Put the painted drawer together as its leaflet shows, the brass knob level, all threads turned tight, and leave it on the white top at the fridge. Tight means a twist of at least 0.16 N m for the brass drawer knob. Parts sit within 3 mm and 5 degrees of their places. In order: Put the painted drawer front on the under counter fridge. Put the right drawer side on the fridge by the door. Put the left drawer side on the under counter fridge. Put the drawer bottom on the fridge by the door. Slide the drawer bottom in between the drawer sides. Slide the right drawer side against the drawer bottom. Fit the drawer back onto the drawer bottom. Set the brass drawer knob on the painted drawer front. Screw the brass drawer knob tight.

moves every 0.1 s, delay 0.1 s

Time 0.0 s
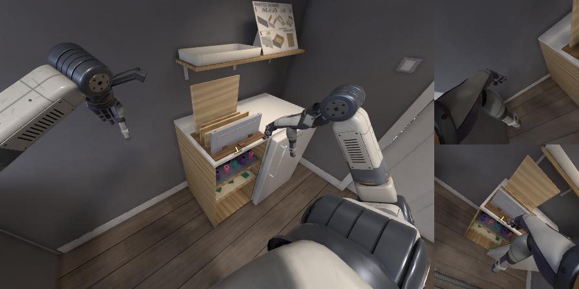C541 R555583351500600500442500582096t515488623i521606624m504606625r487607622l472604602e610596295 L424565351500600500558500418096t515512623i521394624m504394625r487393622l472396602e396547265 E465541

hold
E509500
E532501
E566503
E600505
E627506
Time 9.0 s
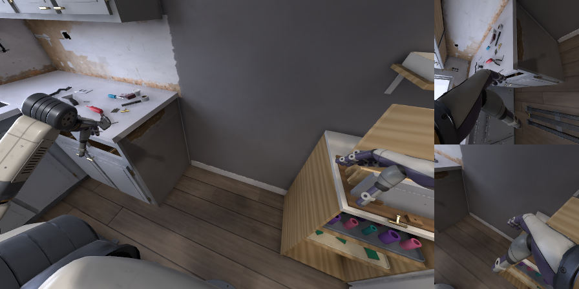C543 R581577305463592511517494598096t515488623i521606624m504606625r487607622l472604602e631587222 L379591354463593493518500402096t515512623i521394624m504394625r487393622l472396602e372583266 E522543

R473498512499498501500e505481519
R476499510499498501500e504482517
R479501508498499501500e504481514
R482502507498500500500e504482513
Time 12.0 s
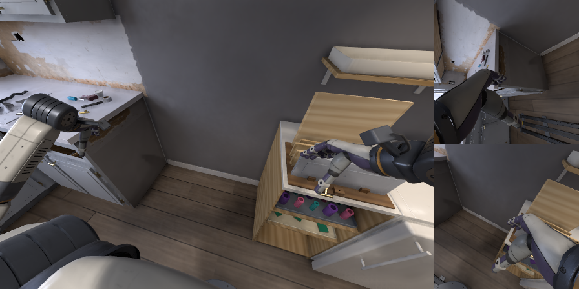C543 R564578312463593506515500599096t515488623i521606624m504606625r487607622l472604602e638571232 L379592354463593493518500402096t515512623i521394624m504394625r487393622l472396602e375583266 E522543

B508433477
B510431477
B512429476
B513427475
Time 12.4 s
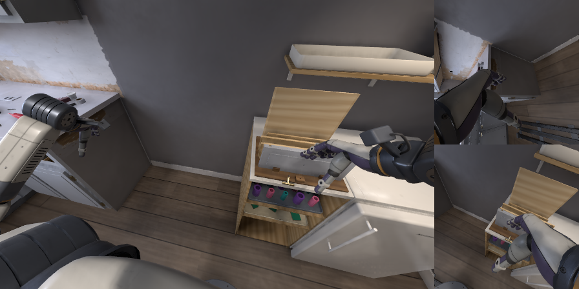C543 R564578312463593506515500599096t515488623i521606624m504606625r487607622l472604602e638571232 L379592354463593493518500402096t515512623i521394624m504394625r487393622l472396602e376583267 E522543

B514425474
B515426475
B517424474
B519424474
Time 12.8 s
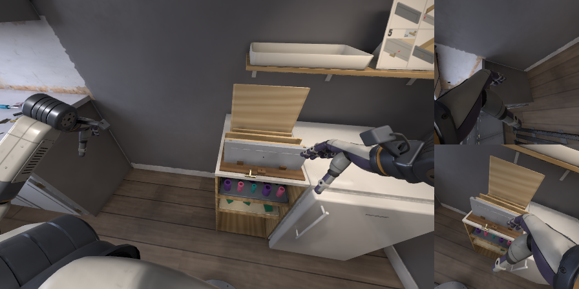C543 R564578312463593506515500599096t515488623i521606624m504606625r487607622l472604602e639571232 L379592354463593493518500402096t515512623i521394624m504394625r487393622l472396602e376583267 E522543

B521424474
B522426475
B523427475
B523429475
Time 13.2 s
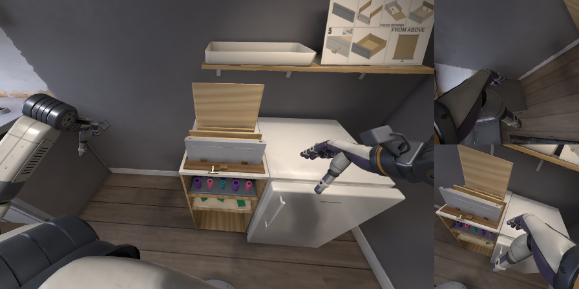C543 R564578312462593506515500599096t515488623i521606624m504606625r487607622l472604602e638571233 L379592354463593493518500402096t515512623i521394624m504394625r487393622l472396602e375583267 E522543

B524430475
B526433476
B526435477
B525438478
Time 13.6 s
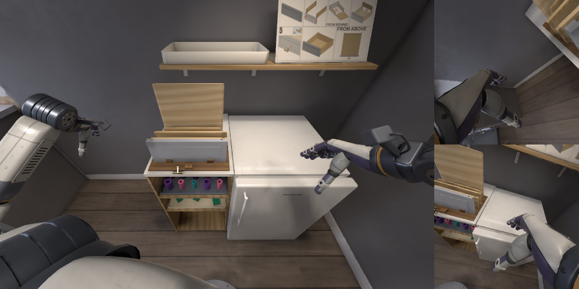C543 R564578312463593506515500599096t515488623i521606624m504606625r487607622l472604602e638571233 L379591354463593493518500402096t515512623i521394624m504394625r487393622l472396602e375583267 E522543

B526441478
B526444479
B524448480
B523452482
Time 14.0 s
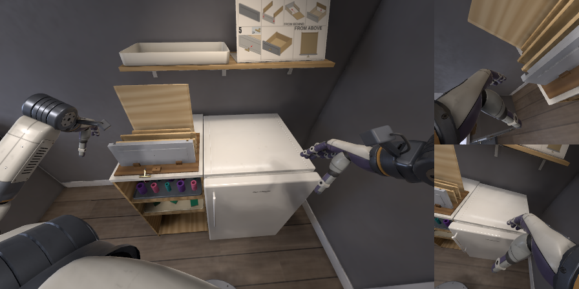C543 R564578312463593506515500599096t515488623i521606624m504606625r487607622l472604602e637571233 L379592354463593493518500402096t515512623i521394624m504394625r487393622l472396602e375583267 E522543

B523456483
B522459485
B519464486
B517468488
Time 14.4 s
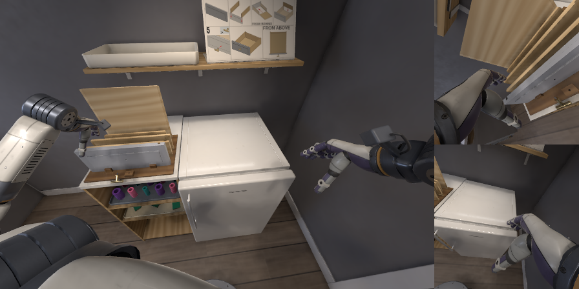C543 R564578312463593506515500599096t515488623i521606624m504606625r487607622l472604602e636571234 L379592354463593493518500402096t515512623i521394624m504394625r487393622l472396602e374583267 E522543

B516473489
B514477491
B511481492
B508485494
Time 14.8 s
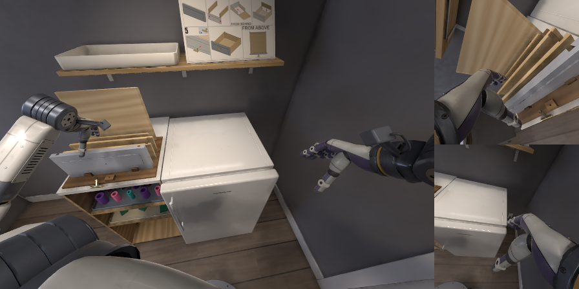C543 R564578312462593506515500599096t515488623i521606624m504606625r487607622l472604602e635571234 L379592354463593493518500402096t515512623i521394624m504394625r487393622l472396602e372583266 E522543

B506489496
B504494498
hold
hold
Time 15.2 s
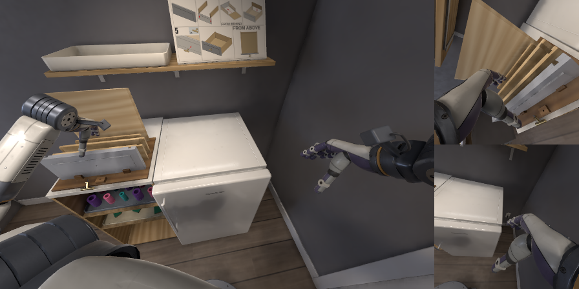C543 R564578312462592506515500599096t515488623i521606624m504606625r487607622l472604602e634571234 L379591354463593493518500402096t515512623i521394624m504394625r487393622l472396602e371584266 E522543

hold
hold
hold
hold
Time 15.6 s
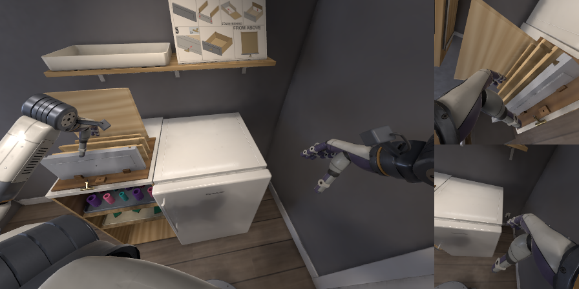C543 R564578312463593506515500599096t515488623i521606624m504606625r487607622l472604602e635571234 L379592354463593493518500402096t515512623i521394624m504394625r487393622l472396602e372584266 E522543

hold
hold
hold
hold
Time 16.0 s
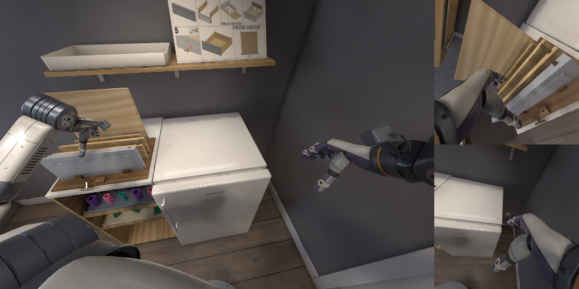C543 R564578312463593506515500599096t515488623i521606624m504606625r487607622l472604602e634571234 L379592354463593493518500402096t515512623i521394624m504394625r487393622l472396602e372584266 E522543

L499502500t500497501i500503501m500504500r500504500l500502501
L499504500t500489501i500512501m500512500r500512500l500509505
L498506500t500488501m500512500r500512500
L498506500t500488500i500512500m500512500r500512500l500507503
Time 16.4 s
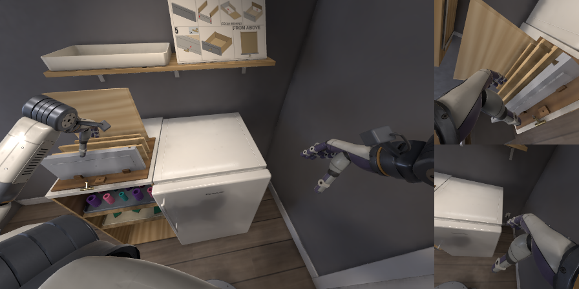C543 R564578312463593506515500599096t515488623i521606624m504606625r487607622l472604602e634571234 L378593354463593493518500402083t515502625i521405626m504404625r488404622l472403606e372584265 E522543

L498506500t500489500i500511500m500512500r500512500l501511503
L498506500t500488500i500512500m500512500r500512500l500512502
L498505500t500497500i500499500m499500500r500505500l500504501
L498505500t500488500i500503500m500501500r500504500l500503499
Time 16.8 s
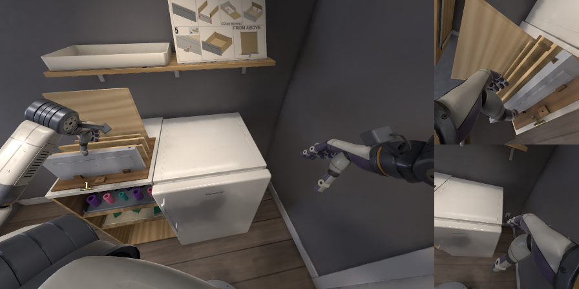C543 R564578312463593506515500599096t515488623i521606624m504606625r487607622l472604602e634571234 L378595354463593493518500402059t515490624i521416626m504416625r488417622l473416610e372585264 E522543

L498506500t500497500i500504500m500505500r500504500l500501499
L498506500t500497500i500504500m500505500l500503499
L498506500t500501500i500503500m500505500r500502500
L498506500t501487498i500506499m500502499
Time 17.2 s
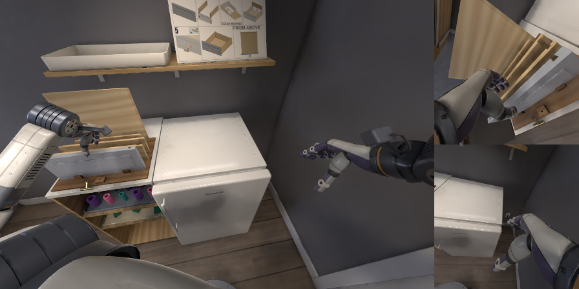C543 R564578312463593506515500599096t515488623i521606624m504606625r487607622l472604602e634571234 L377598354463593493518500402052t515486625i521419626m504419625r488420622l473418609e373586263 E522543

L496509499t500500499i500501500m500501500
L495513499t500502500i501500500
L493518499i500498500
L492520499
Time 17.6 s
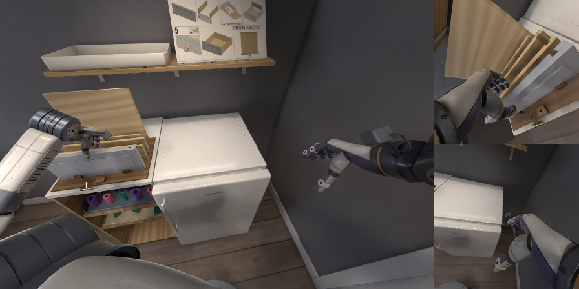C543 R564578312463593506515500599096t515488623i521606624m504606625r487607622l472604602e634571234 L375603354463593493518500402050t515485624i521421625m504420625r488420622l473418609e373588261 E522543

L492520498m500501500
L492519498
L494517499
L495514499e501502492
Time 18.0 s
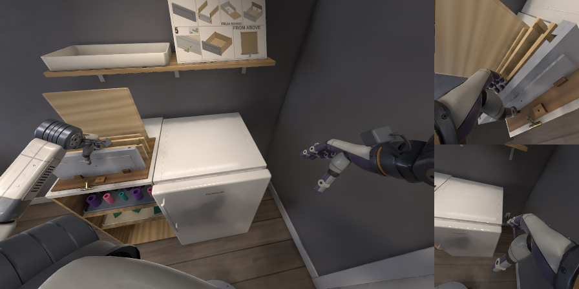C543 R564578312463593506515500599096t515488623i521606624m504606625r487607622l472604602e634571234 L372611354464593493518500402050t515486624i521421625m504421625r488420622l473418609e375592257 E522543

L496509500
L497506500
hold
hold
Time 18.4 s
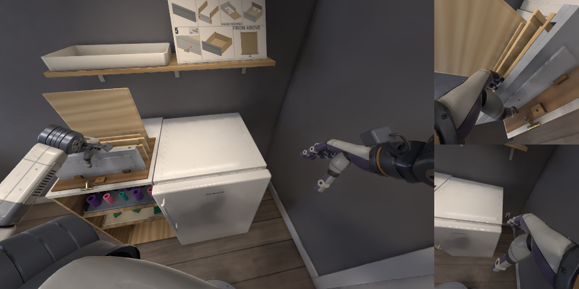C543 R564578312463593506515500599096t515488623i521606624m504606625r487607622l472604602e634571234 L371613353463593493518500402050t515486624i521421625m504421625r488420622l473418609e375592256 E522543

hold
Lt500495500i500505500m500505500r500505500l500507500
hold
Lt500495500i500505500m500505500r500505500l500506500
Lt500496500i500505500m500505500r500505500l500506500
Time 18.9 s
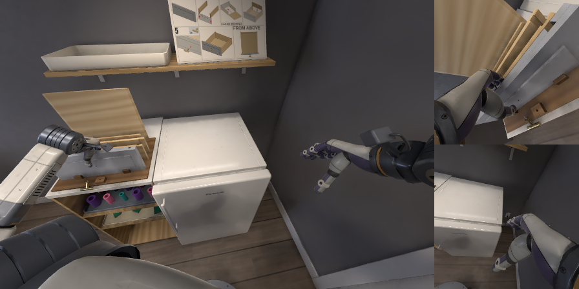C543 R564578312463593506515500599096t515488623i521606624m504606625r487607622l472604602e634571234 L371613353463593493518500402041t515482624i521425625m504426625r488425622l473425609e375592256 E522543

Lt500496500i500505500m500505500r500505500l500506500
Lt500496500i500504500m500505500r500505500l500506500
Lt500496500i500504500m500505500r500505500l500505500
Lt500496500i500504500m500505500r500505500l500505500
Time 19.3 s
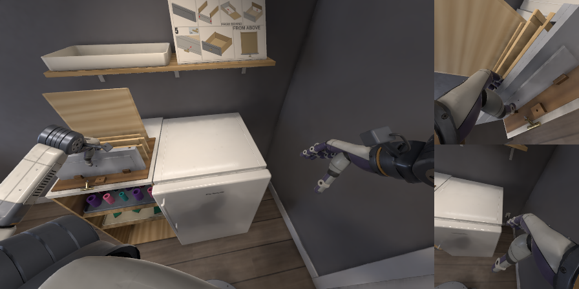C543 R564578312463593506515500599096t515488623i521606624m504606625r487607622l472604602e634571234 L371613353463593493518500402032t516478624i521430625m504431625r488430622l472431609e375592256 E522543

Lt499495500i500504500m500505500r500505500l500505500
Lt499495500i500505500m500505500r500505500l500505500
Lt500495500i500504500m500503500r500505500l500504500
Lt500495500i500505500m500499500r500505500l500504500
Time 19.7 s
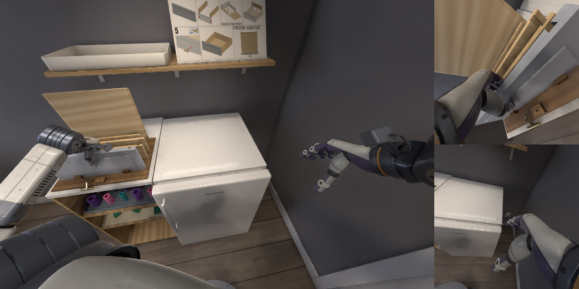C543 R564578312463593506515500599096t515488623i521606624m504606625r487607622l472604602e634571234 L371613353463593493518500402021t515473625i521436625m504437626r488437622l472438609e375592256 E522543

Lt500500499i500505500r500501500
Lt500497499i500501500m500501499r500501499l501500500
Lt502482495i500506498m500506498r500503499l501500500
Lt503468489i499512495m500510497r500504499l500501500
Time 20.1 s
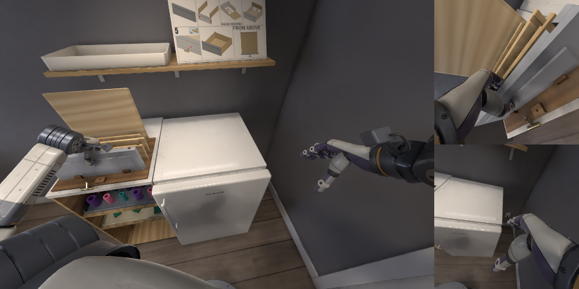C543 R564578312463593506515500599096t515488623i521606624m504606625r487607622l472604602e634571234 L371613353463593493517500402019t515472624i521438626m504437625r487438622l473439609e375592256 E522543

Lt505461483i499519492m501511496r500505498
Lr501506498
Ll501503499
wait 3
Le506512502
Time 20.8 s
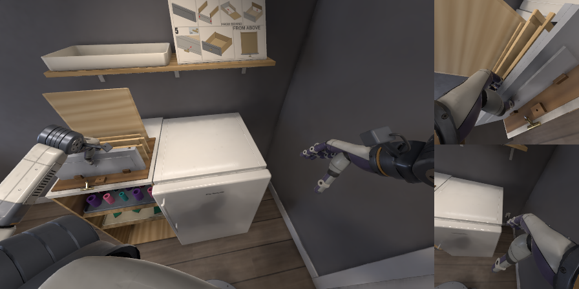C543 R564578312463593506515500599096t515488623i521606624m504606625r487607622l472604602e634571234 L371613353463593493517500401017t515471624i521439625m504438625r488438622l472439609e375592256 E522543

Le513523505
Le517528507
Le518527508
Le520527510
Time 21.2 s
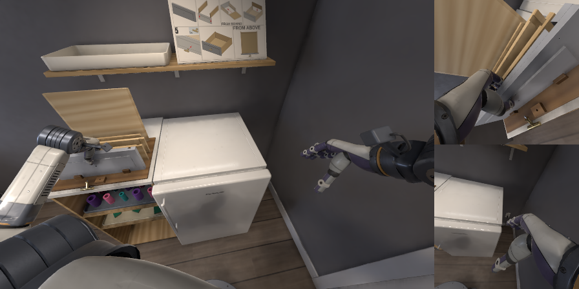C543 R564578312463593506515500599096t515488623i521606624m504606625r487607622l472604602e634571234 L371613353463593493517500401017t515471624i521439625m505438625r488438622l473439609e381601258 E522543

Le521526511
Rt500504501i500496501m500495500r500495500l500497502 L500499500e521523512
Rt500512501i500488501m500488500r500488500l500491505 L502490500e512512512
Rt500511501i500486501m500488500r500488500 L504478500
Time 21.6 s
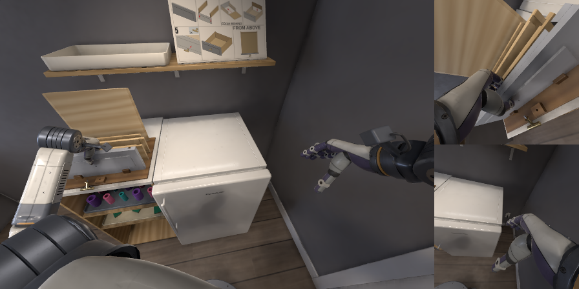C543 R564578312463593506515500599093t515493624i521600626m504601625r488601622l472601604e635571234 L371613353464593493517499401017t516471624i521439625m505438625r488439622l473440609e388610263 E522543

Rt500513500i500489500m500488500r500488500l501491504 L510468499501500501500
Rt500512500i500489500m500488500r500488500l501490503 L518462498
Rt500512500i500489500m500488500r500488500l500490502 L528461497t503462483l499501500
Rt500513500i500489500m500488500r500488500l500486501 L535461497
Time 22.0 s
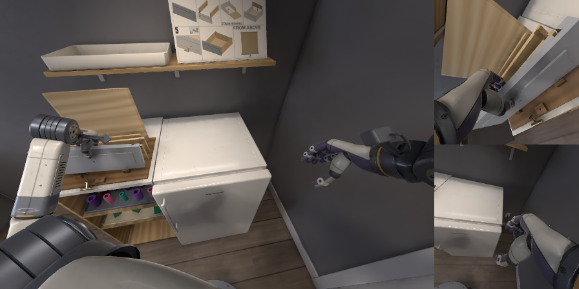C543 R564578312463593506515500599061t515509624i521584626m504585625r488585622l473587609e635571234 L377599353463593494517500401017t517470624i521438625m505439625r488440621l473441609e386605270 E522543

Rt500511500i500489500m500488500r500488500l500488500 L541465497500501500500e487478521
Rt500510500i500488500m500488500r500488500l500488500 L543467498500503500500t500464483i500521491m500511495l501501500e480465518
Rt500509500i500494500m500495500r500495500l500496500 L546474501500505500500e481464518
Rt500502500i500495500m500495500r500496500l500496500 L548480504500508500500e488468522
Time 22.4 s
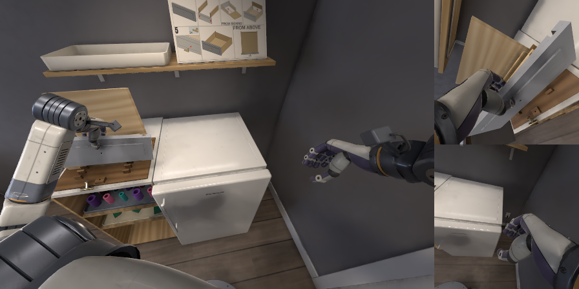C543 R564578312463593506515500599035t515521625i521571626m504571625r488571622l472573609e635571234 L394587352462593496513501401016t518469624i522437625m504439625r488440621l473441609e380594277 E522543

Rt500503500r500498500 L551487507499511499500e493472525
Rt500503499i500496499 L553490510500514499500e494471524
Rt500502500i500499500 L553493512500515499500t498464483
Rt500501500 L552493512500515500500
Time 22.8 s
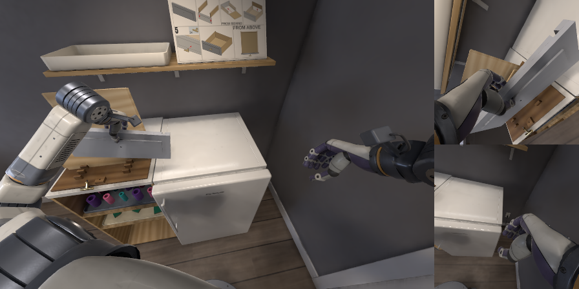C543 R564578312463593506515500599028t515525624i521568625m504569625r488570622l472572609e634571234 L415583356462593502495500400016t518469624i523437625m504439625r488440621l473441609e377581287 E522543

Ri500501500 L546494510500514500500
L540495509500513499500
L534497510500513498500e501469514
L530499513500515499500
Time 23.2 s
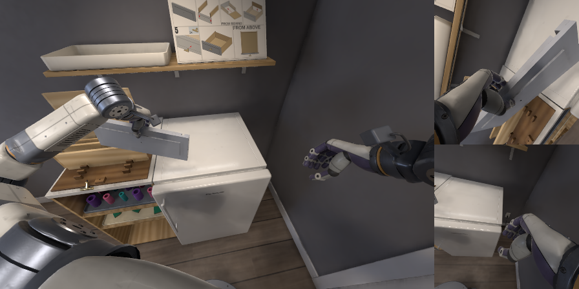C543 R564578312463593506515500599029t515525624i521568625m504569625r488569622l472572609e634571234 L431582360463593508477499403016t518469624i523437625m504439625r488440621l473441609e375564294 E522543

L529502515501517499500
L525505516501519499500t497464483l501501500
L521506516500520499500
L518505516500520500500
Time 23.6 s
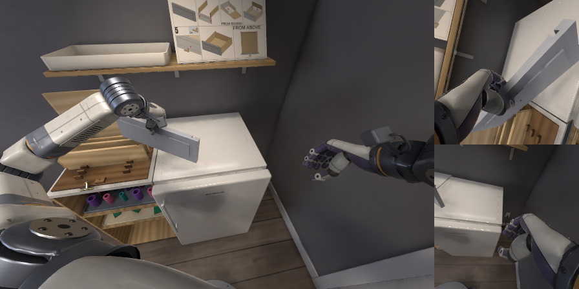C543 R564578312463593506515500599029t515525624i521568625m504569625r488569622l472572609e634571234 L442585367467593517453499412016t517469624i523437625m504438625r488440621l473441609e379569299 E522543

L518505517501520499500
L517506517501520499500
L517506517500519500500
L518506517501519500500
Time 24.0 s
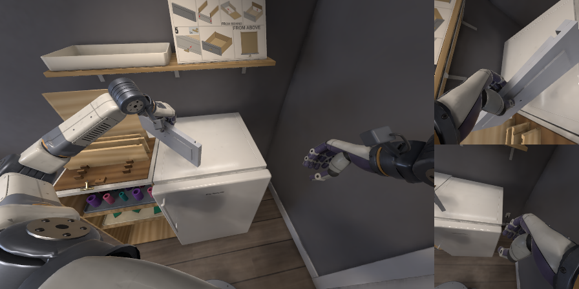C543 R564578312463593506515500599029t515525624i521568625m504569625r488569622l472572609e635571234 L449588375473593526430500428016t517469624i523437625m504438625r488440621l474441609e383574302 E522543

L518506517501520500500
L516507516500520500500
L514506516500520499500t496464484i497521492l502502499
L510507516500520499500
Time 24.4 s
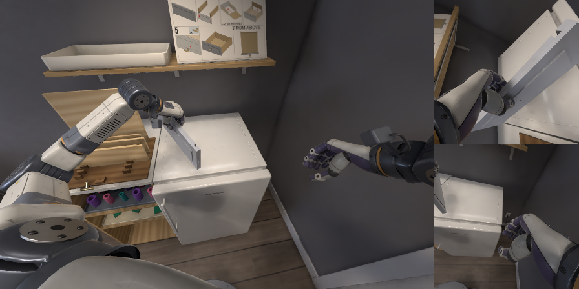C543 R564578312463593506515500599029t515525624i521568625m504569625r488569622l472572609e634571234 L456592382482593532413500451016t517469625i522437625m504438625r488440621l474441609e388579307 E522543

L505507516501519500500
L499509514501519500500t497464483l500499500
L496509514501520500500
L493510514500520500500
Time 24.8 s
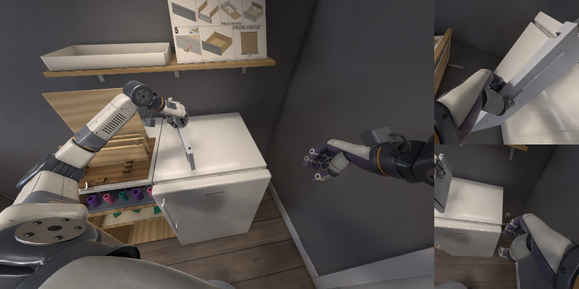C543 R564578312463593506515500599029t515525624i521568625m504569625r488569622l472572609e634571234 L457596389491593536403500477017t515470625i520438625m504438625r488440621l474440609e391581309 E522543

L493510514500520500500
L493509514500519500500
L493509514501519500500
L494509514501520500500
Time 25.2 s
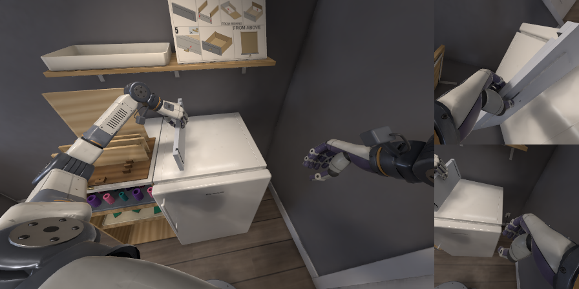C543 R564578312463593506515500599029t515525624i521568625m504569625r488569622l472572609e634571234 L454601395502593537400501504017t515470625i520438625m504438625r488439622l474440609e396583313 E522543

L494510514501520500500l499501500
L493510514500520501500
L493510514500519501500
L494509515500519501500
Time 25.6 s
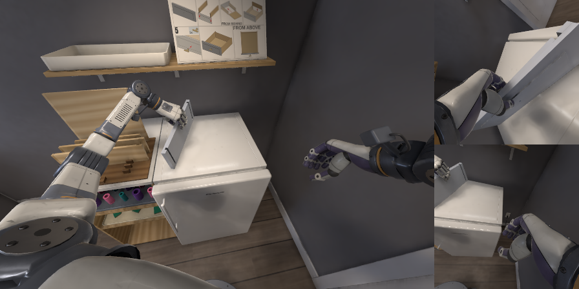C543 R564578312463593506515500599029t515525624i521568625m504569625r488569622l472572609e635571234 L452606401512593535405500532017t515470625i520438625m504438625r488439622l473440609e405582320 E522543

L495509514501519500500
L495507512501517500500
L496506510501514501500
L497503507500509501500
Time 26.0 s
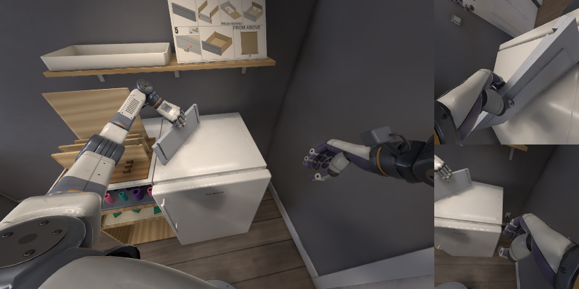C543 R564578312463593506515500599029t515525624i521568625m504569625r488569622l472572609e634571234 L450610406520593531415501553017t515470625i520438625m504438625r488439622l473440609e416577329 E522543

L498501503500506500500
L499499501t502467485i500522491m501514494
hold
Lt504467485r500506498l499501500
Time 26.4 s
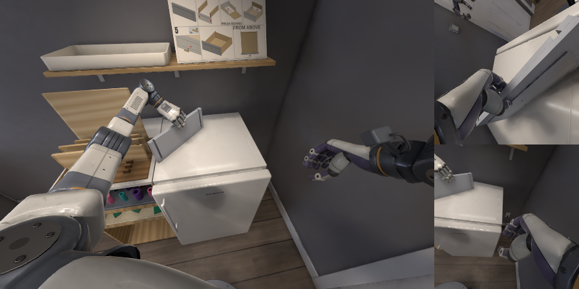C543 R564578312463593506515500599029t515525624i521568625m504569625r488569622l472572609e634571234 L450611407522593530418501558013t511467624i521439625m505439625r488439622l473440609e419574331 E522543

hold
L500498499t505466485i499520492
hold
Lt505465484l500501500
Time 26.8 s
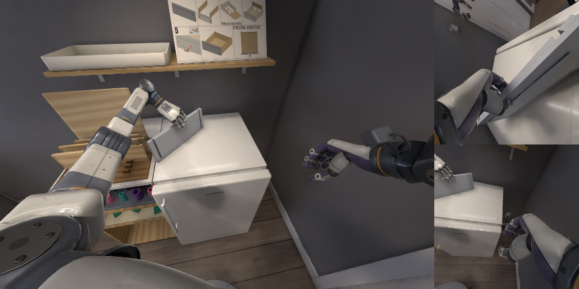C543 R564578312463593506515500599029t515525624i521568625m504569625r488569622l472572609e634571234 L450611407522593530418501558013t512468624i523440625m505440625r487439622l472441609e419574331 E522543

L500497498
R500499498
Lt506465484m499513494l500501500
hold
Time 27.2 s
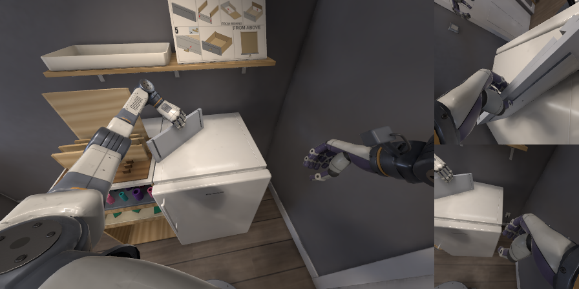C543 R564578312463593506515500599029t515525624i521568625m504569625r488569622l472572609e634571234 L450611407522593530418501558013t512468624i524440625m505440625r487439622l472442609e419575331 E522543

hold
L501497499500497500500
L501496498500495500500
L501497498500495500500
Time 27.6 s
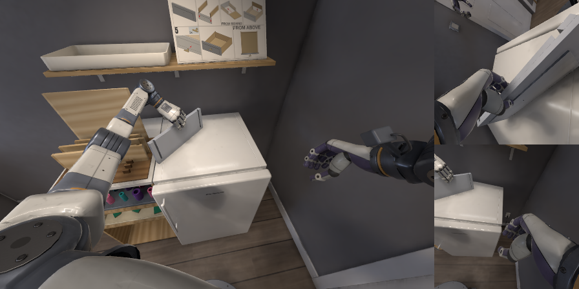C543 R564578312463593506515500599029t515525624i521568625m504569625r488569622l472572609e634571234 L450610407521593531416501555013t514468624i524440626m504440625r487441621l473443609e417576330 E522543

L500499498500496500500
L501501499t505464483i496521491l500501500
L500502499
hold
